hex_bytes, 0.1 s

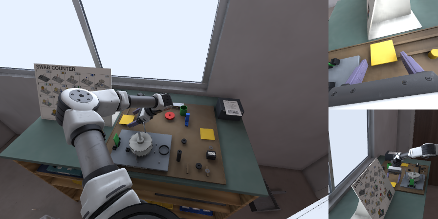R -170 564 523, -78 62 11, 14 -1 99, 84. Base. Head -20 43. Camera 595, 0 69 73, 100 0 0

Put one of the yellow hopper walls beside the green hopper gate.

8008008008087FF80A996800800800800800
